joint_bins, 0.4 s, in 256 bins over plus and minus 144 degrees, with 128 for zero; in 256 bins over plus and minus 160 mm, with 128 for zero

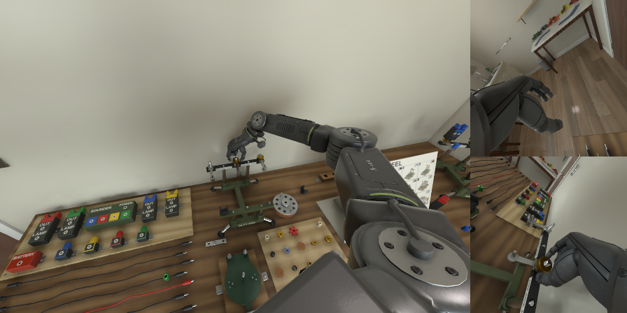R joints 70 55 -82 68 115 -56 -57, 582 -314 1023, -3 2 -100, 52 85 0, 20, tips 13 17 105, 13 62 106, 5 37 62, -8 34 56, -18 33 50. L joints 108 71 -126 61 66 -74 91, 469 685 1109, -1 0 -100, 8 -100 0, 44, tips 12 -11 105, 20 -67 105, 6 -68 105, -8 -34 55, -18 -33 50. Torso joints 865. Base. Head -30 43. Camera 125 -41 1540, 63 -37 -68, -51 -86 0

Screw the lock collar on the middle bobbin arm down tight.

128 130 127 131 126 131 131 0 128 132 127 128 122 127 128 128 128 128 128 128 128 128 128 128 128 128 128 128 128 128 140 128 128 128 128 128 128 128 128 128 128 128 128 128 128 128 128 128 128 128 128 128
